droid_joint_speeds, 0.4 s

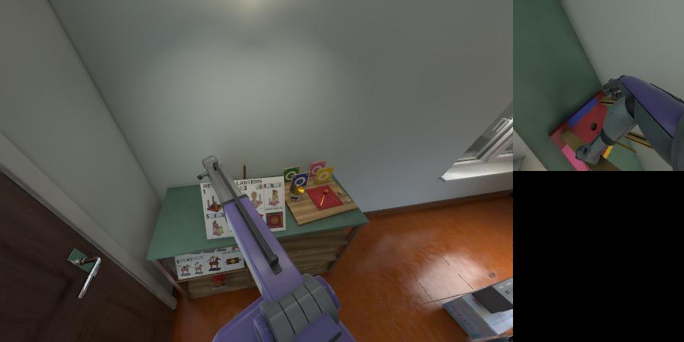R joints 5 86 225 -15 -65 1, 799 -110 96, -30 -21 -93, 95 -15 -27, 93, tips 15 -18 117, 21 111 115, 4 113 118, -12 113 115, -28 109 93. Torso joints 670. Base. Camera 28 126 859, 64 -42 -65, -55 -84 0

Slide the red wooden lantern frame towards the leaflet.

[0.19, 0.00, -0.036, 0.08, 0.05, -0.21, 0.00, 0.001, 0.001, 0.001, 0.000, 0.000, 0.000, 0.000, 0.000, 0.000, 0.000, 0.000, 0.000, -0.003, -0.001, 0.001, 0.000, 0.000, 0.000, -0.002]
